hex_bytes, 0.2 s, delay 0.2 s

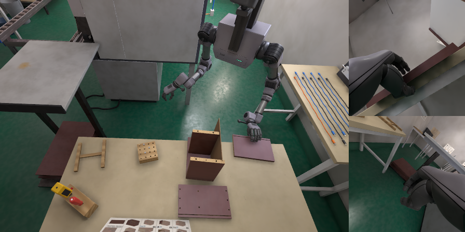R -18 1080 1008, -6 100 -5, -97 -7 -24, 17, tips 15 31 124, 22 63 125, 5 63 125, -11 40 66, -27 37 59. L 585 1084 628, -12 45 -88, 6 89 45, 42, tips 15 -18 124, 23 -75 125, 5 -76 125, -13 -75 122, -34 -76 109. Base. Camera 1855, 3 79 61, 100 -3 0

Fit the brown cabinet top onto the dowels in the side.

800800800800800800D1C800800800800800800800800800800800800800800800800800800800800800A5A7FF7E68008008257FA80082C80080283080080782E800800800800
